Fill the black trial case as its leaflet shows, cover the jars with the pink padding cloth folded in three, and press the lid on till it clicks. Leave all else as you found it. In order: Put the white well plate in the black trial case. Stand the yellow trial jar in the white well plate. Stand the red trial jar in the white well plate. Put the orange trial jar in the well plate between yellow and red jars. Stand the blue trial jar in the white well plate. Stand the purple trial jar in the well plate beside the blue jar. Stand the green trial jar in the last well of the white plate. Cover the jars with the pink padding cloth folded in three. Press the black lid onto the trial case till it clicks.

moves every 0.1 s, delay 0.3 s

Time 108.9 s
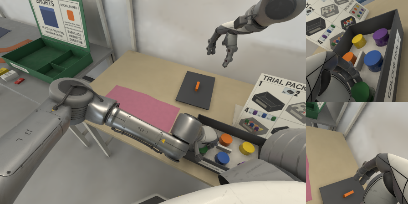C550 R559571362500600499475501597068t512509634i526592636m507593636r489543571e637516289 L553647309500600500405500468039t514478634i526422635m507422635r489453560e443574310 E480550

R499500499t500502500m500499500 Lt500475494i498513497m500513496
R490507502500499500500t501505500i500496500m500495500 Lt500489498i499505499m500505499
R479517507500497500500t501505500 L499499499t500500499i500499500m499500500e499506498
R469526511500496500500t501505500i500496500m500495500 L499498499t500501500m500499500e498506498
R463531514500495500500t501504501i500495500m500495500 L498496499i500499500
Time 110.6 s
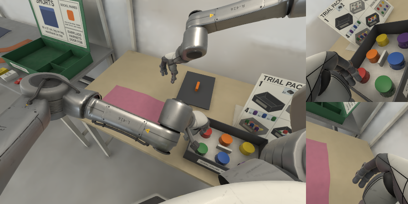C550 R515611381501600499452502588050t513518634i526584635m507584635r490543571e597518338 L537628316501600500419501442050t513482634i526416635m507417636r489457571e426568310 E480550

R460534515502494501500 L463507516500480501500e477510491
R460533515502494501500 L464507515500480501500e480510491
R461534515501494500500 L465508515500479500500e481511490
R461534515501494500500 L466508515501479500500r500500501
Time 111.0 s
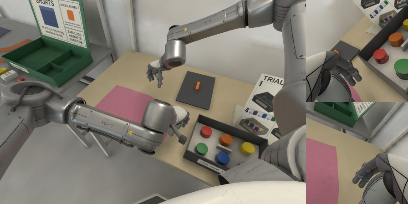C550 R499626387501600499444501583049t513518634i526584635m507584635r490543571e581528348 L522630324501600500439500421050t513482634i526416635m507417636r489456571e415573306 E480550

R461533515501494501500 L466508515501480501500
R463532514501495501500 L466509514500480501500
R469527512502496501500 L466509514500480501500
R474521509502497501500 L466509515500479501500e487508491
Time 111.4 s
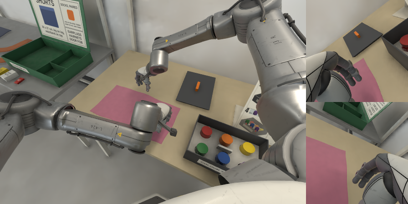C550 R484640394501600499437502577049t513518634i526584635m507584635r490543571e564540353 L508633330501600500464501407050t513482634i526416635m507417636r489457571e408578302 E480550

R485512505 L466509515500479501500e488506492
R494504502501499501500 L466509514500480500500e489508491
L466510515501480500500e489509490
L466510515501480501500e491508491
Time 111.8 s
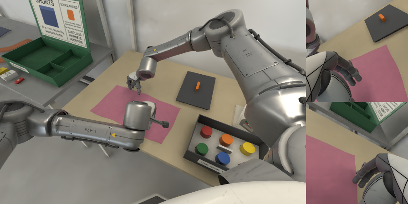C550 R472651399501600499433501574049t513518634i526584635m507584635r490543571e553550354 L494637337500600500492500400050t513482634i526416635m507417636r489456572e403581298 E480550

L465510515500480501500e492508492
L464510516500480501500e492508492
L462511517500479500500e492507492
L462511517501480500500
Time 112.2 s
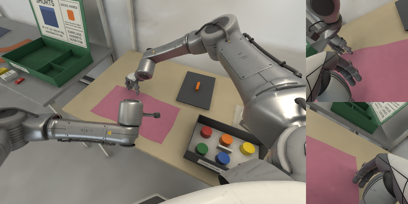C550 R471652399500600500432500573049t513518634i526584635m507584635r490543571e553550354 L480642344500600500520500402050t513482634i526416635m507417636r489456572e399585294 E480550

L460513517500480501500
L460513517500480501500
L463512516501482500500
L469510513501486500500e497503496
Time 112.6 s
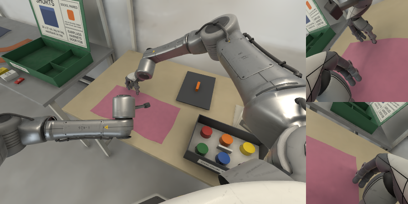C550 R471652399500600500432500573049t513518634i526584635m507584635r490543571e553550354 L465646351501600500548500412050t513482634i526416635m507417636r489456572e395588291 E480550

L480506508501492501500
L491502503
L499500499500499500500
hold
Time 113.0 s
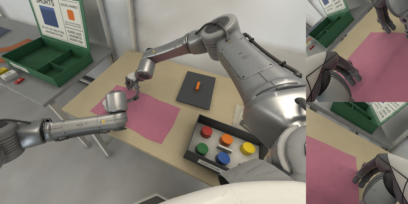C550 R472652399500600500432500574049t513518634i526584635m507584635r490543571e554550354 L451651358501600500567500425050t513482634i526416635m507417636r489456572e394590289 E480550

hold
L500499499
hold
R499499498
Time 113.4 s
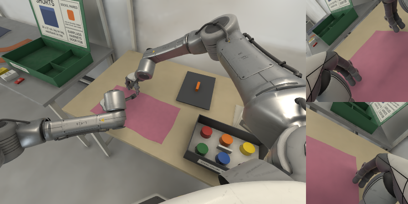C550 R471652399500600500432500574049t513518634i526584635m507584635r490543571e553550354 L450652358500600500568500427050t513482634i526416635m507417636r489456572e394590289 E480550

R499498497
R499498497
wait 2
R502508501500502500500 L499508503500502501500
R503516503500503500500 L498515506500503501500
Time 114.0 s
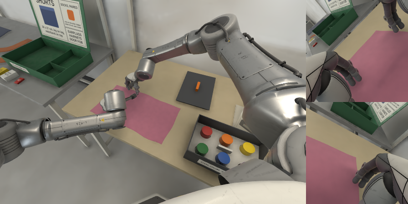C550 R471652399500600500432500573049t513518634i526584635m507584635r490543571e553550354 L450652358500600500568500427050t513482634i526416635m507417636r489456572e394590289 E480550

R502517502 L498516504
R500512499 L500511501
R500505498
hold
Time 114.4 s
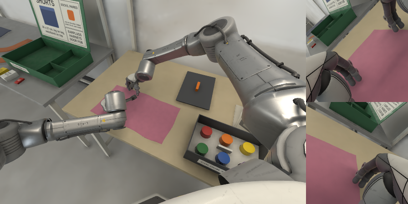C550 R472656401500600500434500575049t513518634i526584635m507584635r490543571e552554353 L449656360499600500566500425050t513482634i526416635m507417636r489456572e395592289 E480550

hold
hold
R500501498t500502500i500498500m500498500 L499501499t500498500i500502500m500502500
R500502498t501505500i500495500m500495500 L499502499t501495500i500505500m500505500
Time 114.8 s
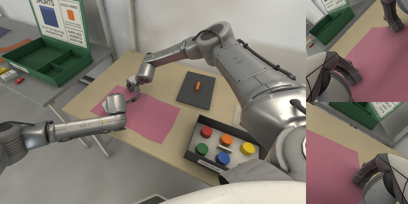C550 R472658401500600500434500575049t513518634i526584635m507584635r490543571e552555353 L450658360500600500566500425050t513482634i526416635m507417636r489456572e395592288 E480550

Rt501506500i500495500m500495500 Lm500506500
Ri500495500m500495500 Lt501495500i500505500m500505500
Rt501505500i500495500m500495500 Lt501496500i500505500m500506500
Rt501505500i500495500m500495500 Lt501496500i500505500m500506500
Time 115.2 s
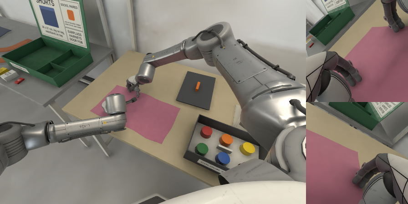C550 R472658401500600500434500575044t514521635i526580636m507580635r490543571e551555353 L449659360500600500566500425043t514480634i526420635m507420636r489456572e395593288 E480550

Rt501505500i500495500m500495500 Lt501496500i500505500m500506500
Rt501506500i500495500m500495500 Lt501496500i500505500m500506500
Rt501506500i500495500m500495500 Lt501496500i500505500m500506500
Rt501506500i500495500m500495500 Lt501496500i500505500m500506500
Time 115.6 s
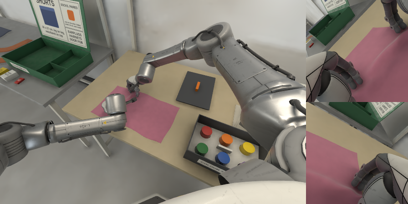C550 R472658401500600500434500575033t514525635i526574636m507574635r490543571e551555353 L449659360500600500566500425032t514475634i526426635m507427636r489456572e395593288 E480550

Rt501506500i500495500m500495500 Lt501496500i500505500m500506500
Rt501506500i500495500m500495500 Lt501495500i500505500m500506500
Rt501506500i500494500m500495500 Lt501495500i500505500m500506499
Rt501507500i500494500m500495500 Lt501495500i500505500m499506499
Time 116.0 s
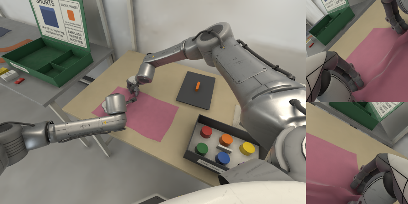C550 R472658401500600500434500575021t515531635i526568636m507568635r490543571e551555354 L449659360500600500566500425021t515471634i526433635m507434636r489456572e395593288 E480550

Rt501507500i500494500m500495500 Lt501495500i499505500m499506500
Rt501507499i500494500m500495500 Lt501495500i499505500m500505500
Rt501507499i500494500m500495500 Lt501495500i500506500m500505500
Rt501507500i500493499m500495500 Lt501495500i500506500m500505500
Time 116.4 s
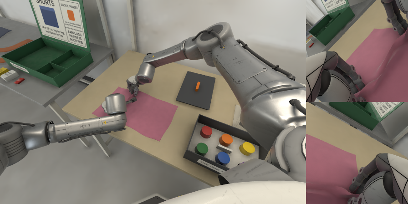C550 R472658401500600500434500575007t516538635i526561636m507561635r490543571e551555354 L449659360500600500566500425009t516465634i526439636m507442635r489456572e395593288 E480550

Rt500502499m500494499 L500501499t501495500i500506499
Rt501506498m499496498 L500500499t501494500i500505499
R501498498t502512496i498494497m499494497r500500499 L500496499t501494498i499503499m500504498r500500499
R501492498t502516495i497493497m499494497r500500497 L500491499t501489497i498506498m499506497r500500497e498494503
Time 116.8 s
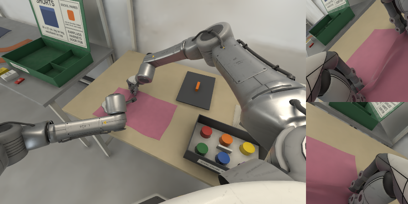C550 R472658401500600500434500575000t517540636i527556636m507558637r490543571e551555354 L449658360500600500566500425000t516462635i526445636m507447636r489456572e395593288 E480550

R500484498t502516496 L500483499t502487496i498507498m499507496e497490504
R500478497t502515496r500500497 L501478499t502487496r500500497e497489504
R500483497t502515496i498493498r500500497 L500484498t501487497i498506498r500500497e498493503
R500493497t502515496r500500497 L500493498t501487496r500500497
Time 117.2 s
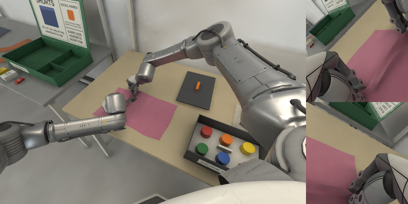C550 R472657401500600500434500575000t517540635i526554635m507557636r490544569e552553353 L449656360500600500566500425000t516462635i526446636m507447637r489456570e395590289 E480550

Rt502515496r500500497 Lt501487496r500500497
R500499499t502515496r500501497 Lt501487496r500499497
Rt502515495r500501497 Lt501487496r500499497
Rt502515495 Lt501487496r500499497
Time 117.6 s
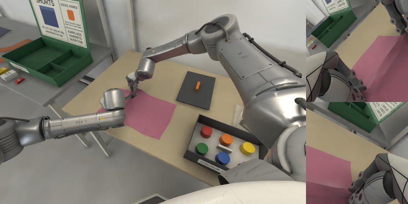C550 R472651401500600500434500575000t517540636i527554636m507558636r490544565e553550354 L449651360500600500566500425000t516461635i527446636m507447637r489456566e394589290 E480550

R501491497t502515495r499501498 L501492498t501487496
R503478496t502515496e504485500 L502479497t501487496r500499498e500498501
R505464496t502515496r500501499 L504465496t501487496e497485506
R506454494t502515496r500501499 L506456495t501487496r500498499e496478509
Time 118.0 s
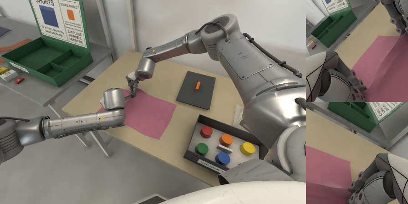C550 R472651400500600500434500575000t517540636i526554636m507558636r490545562e554549354 L450651360500600500566500425000t516461635i527447636m507447637r489455562e394588289 E480550

R507450494t502515495 L507451495t501487496e498475511
R507448494t502515495 L508449495500500500500t501487496e500477510
R507448494t502515495 L507448496t501487496e498467512
R507448494t502515496 L507449496t501487496e497448516
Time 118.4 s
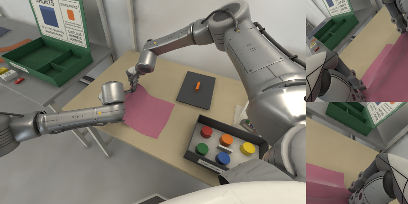C550 R474636399500600500434500575000t517540636i527554636m507558637r489546560e559536353 L451637359500600500566500425000t516461635i527447636m507447637r489453560e392581292 E480550

R507448494t502515496 L507448495t501487496e498434517
R507447494t502515496 L507447495t501487496e500425514
R507448494t502515495 L507448495t501487496e502424509
R507448494t502515495 L507447495t501487496e504430504
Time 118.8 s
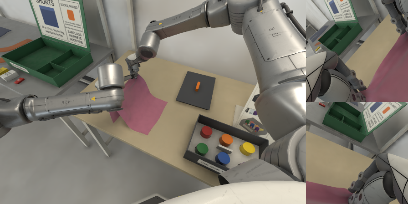C550 R477616398500600500434499575000t517540636i526554636m507558636r489546560e567524350 L454616357500600501566501425000t516461635i527447636m507447637r489453560e391562298 E480550

R507449493500502500500t502515495 L504448496499503500500t501487496e502435497
R508450492500507500500t502515496 L498450498499507500500t501487496e497447491
R507454489500512499500t502515496 L492455499499512500500t501487496e487465485
R505458486499516499500t502515496 L485459501500516499500t501487497e479478480
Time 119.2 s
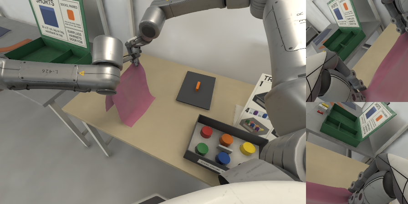C550 R480595396500600500434499575000t517540636i526554636m507558636r489546560e573513346 L457595356500600501566501425000t516461635i527447636m507447637r489453560e392534300 E480550

R503464482499519499500t502515495 L479465501500519499500t501487497e472485475
R500469478500520499500t502515495 L476468500500519500500t501487496e470496475
R497471475500520499500t502515495 L475471497500519500500t502487496
R494474472500520499500t502515496 L474475496500519500500t502487496
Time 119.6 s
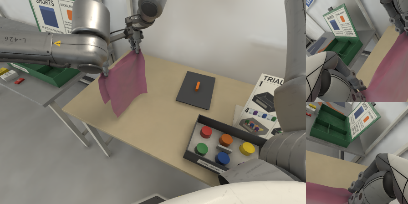C550 R483578392499600500449500586000t517540636i527554636m507558636r489546560e574501340 L453578356500600500551501414000t516461635i527447636m507447637r489453560e384521292 E480550

R491477468500520499500t502515496 L472478494500520500500t502487496i498506498
R487481465500519499500t502515496 L470481492500519500500t502487496
R484484465500518499500 L471484491500518499500t502487496
R484489468499515499500t502515495 L474488491501515499500t502487496
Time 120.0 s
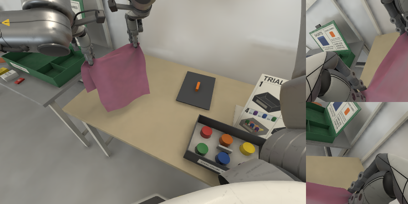C550 R482567382499600500475499597000t517540636i526554636m507558636r489546560e569490336 L443567356499600500525500403000t517461635i527446636m507447637r489453560e373520280 E480550

R488493476499511499500t502515495 L481493492500510500500t502487496
R494497488t502515495 L492497495500505500500t502487496
R500499497t502515496 L500499499t502487496
R503500500500500500500t502515496 Lt502487496
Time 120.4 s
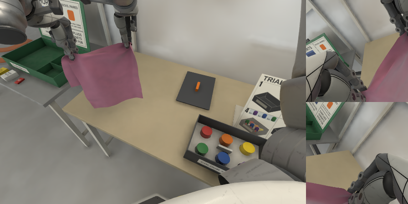C550 R476561370500600500498500600000t517540636i526554636m507558636r489546560e559483333 L433561353500600501502501400000t517461635i527447636m507447636r489453560e364520268 E480550

R503500500t502515496 Lt502487496
Lt502487496
Rt502515495 Lt502487496
Rt502515495 Lt502487496
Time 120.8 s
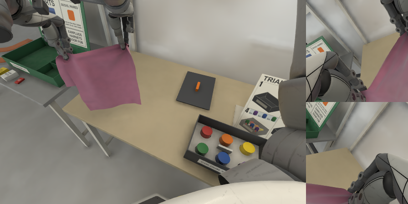C550 R475561368500600500501500600000t517540636i527554636m507558636r489546560e557483332 L431561352500600501499501400000t517461635i527447636m507447636r489453560e363521267 E480550

Rt502515495 Lt502487496
Rt502515496 L501500498t502487496
Rt502515496 Lt502487496
Rt502515496 Lt502487496
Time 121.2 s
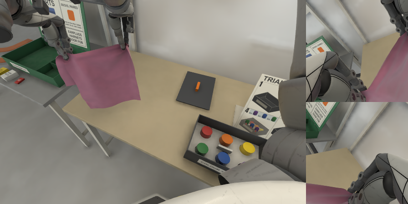C550 R475561368500600500500500600000t517540636i526554636m507558636r489546560e558483332 L431561352500600501499501400000t517461635i527447636m507447636r489453560e363521268 E480550

Lt502487496
Rt502515495 Lt502487496
Rt502515495 Lt502487496
Rt502515495 Lt502487496 B498500496
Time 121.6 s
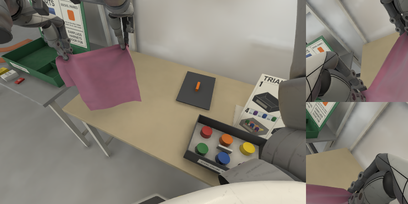C550 R475561368500600500500500600000t517540636i527554636m507558636r489546560e558483332 L431561352500600501499501400000t517461635i527447636m507447636r489453560e363521267 E480550

Rt502515496 Lt502487496 B493500487
Rt502515496 Lt502487496 B487499475
Rt502515496 Lt502487496 B482499463
Rt502515495 Lt502487496 B477500452
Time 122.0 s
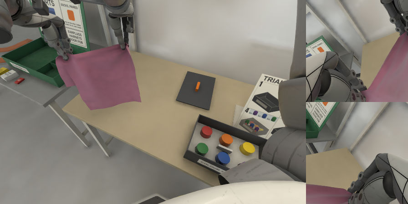C550 R475561368500600500501500600000t517540636i526554636m507558636r489546560e559483331 L431561352500600500499500400000t517461635i527447636m507447636r489453560e364521267 E480550

Rt502515495 Lt502487496 B471500442
Rt502515495 Lt502487496 B467500434
Rt502515496 Lt502487496 B464500427
Rt502515496 Lt502487496 B462500422
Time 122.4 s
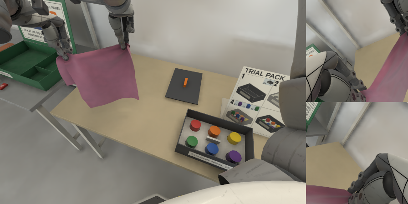C550 R475561368500600500501500600000t517540636i527554636m507558636r489546560e561482329 L431561352500600501499501400000t517461635i527447636m507447636r489453560e365520268 E480550

Rt502515496 Lt502487496 B459500418
Lt502487496 B458500417
Rt502515495 Lt502487496 B458501416
Rt502515495 L500498498t502487496 B460501418
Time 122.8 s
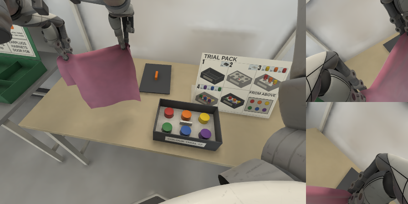C550 R475561368500600500500500600000t517540636i527554636m507558636r489546560e562482328 L431561352500600500499500400000t517461635i527447636m507447636r489453560e366521269 E480550

Rt502515495 Lt502487496 B462500422
Rt502515496 Lt502487496 B464500428
Rt502515496m499493497 Lt501487496 B468500435
Rt502515496 Lt501487496 B472500443
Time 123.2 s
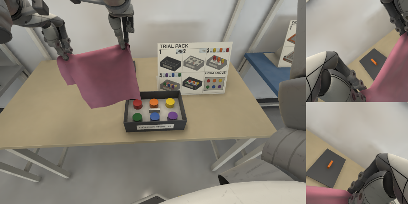C550 R475561368500600500500500600000t517540636i526554636m507557636r489546560e561483329 L431561352500600500499500400000t517461635i527447636m507447636r489453560e365521269 E480550

Rt502514495 Lt501487496 B477499452
Rt502514495m500493497 Lt501487496 B482499464
Rt502514495 Lt501487496 B488500475
Rt502514495 Lt501487496 B494500488
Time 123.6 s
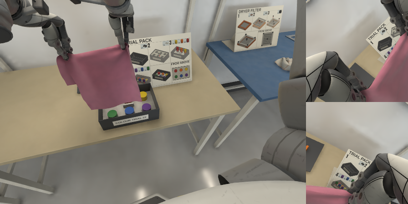C550 R475561368500600500500500600000t517541636i527554636m506557636r489546560e559483331 L431561352500600500499500400000t517461635i527447636m507447636r489453560e364521269 E480550

Rt502514496 Lt501487496
Rt502515496 Lt501487496
Rt502515496 Lt501487496
Rt502514495 Lt501487496
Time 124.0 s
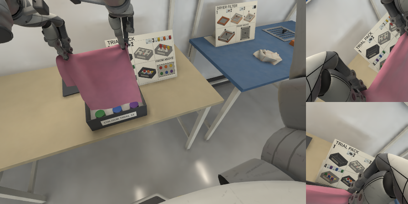C550 R475561369500600500500500600000t517541636i526554636m507555636r489546560e557483333 L431561353500600501499501400000t517461635i527447636m507447636r489453560e363521268 E480550

Rt502514495 Lt501487496
Rt502514495 Lt501487496
Rt502515496 Lt501487496
Rt502515496 Lt501487496
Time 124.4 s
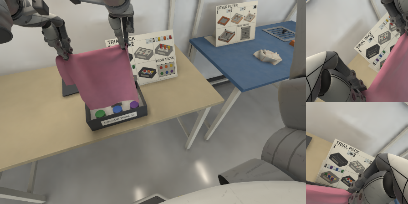C550 R475561368500600500501500600000t517541636i526554636m507556636r489546560e558482332 L431561352500600500499500400000t517461635i527447636m507447636r489453560e363521267 E480550

Rt502515496 Lt501487496
Rt502514495 Lt501487496
Rt502514495 Lt501487496
Rt502514495 Lt501487496
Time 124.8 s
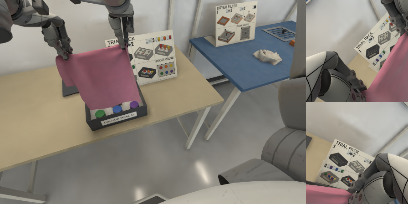C550 R475561368500600500500500600000t517541636i527554636m507556636r489546560e558483332 L431561352500600501499501400000t517461635i527447636m507447636r489453560e363521267 E480550

Rt502515496 Lt501487496
Rt502515496 Lt501487496
Rt502515496 Lt501487496
Rt502514495 Lt501487496
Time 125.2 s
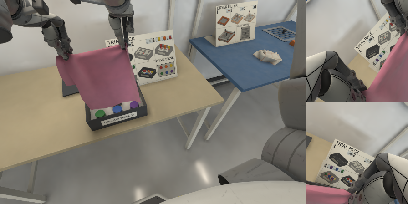C550 R475561368500600500500500600000t517540635i526553636m507555636r489546560e557483332 L431561352500600501499501400000t517461635i527447636m507447636r489453560e363521267 E480550

Rt502514495 Lt501487496
Rt502514495 Lt501487496
Rt502515496 Lt501487496
Rt502515496 Lt501487496
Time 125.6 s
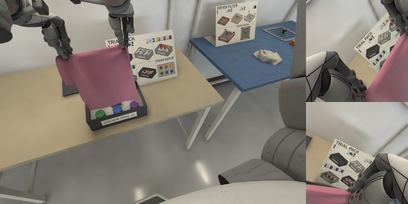C550 R475561368500600500501500600000t517541636i526554636m507556636r489546560e558483332 L431561352500600501499501400000t517461635i527447636m507447636r489453560e363521267 E480550

Rt502515496 Lt501487496
Rt502514495 Lt501487496
Rt502514495 Lt501487496
Rt502514495 Lt501487496
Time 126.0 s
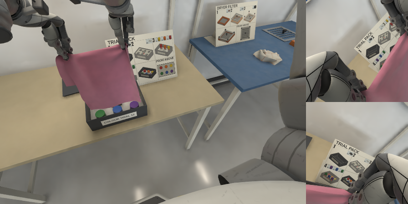C550 R475561368500600500500500600000t517541636i527554636m507556636r489546560e558483332 L431561352500600501499501400000t517461635i527447636m507447636r489453560e363521267 E480550

Rt502515496 Lt501487496
Rt502515496 Lt501487496
Rt502515496 Lt501487496
Rt502514495 Lt501487496
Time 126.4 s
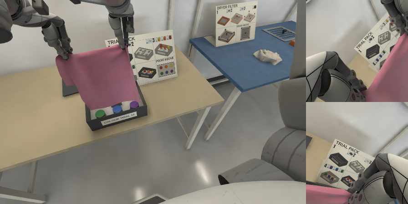C550 R475561368500600500500500600000t517541635i526554636m507555636r489546560e558483332 L431561352500600501499501400000t517461635i527447636m507447636r489453560e363521267 E480550

Rt502514495 Lt501487496
Rt502514495 Lt501487496
Rt502515496 Lt501487496
Rt502515496 Lt501487496
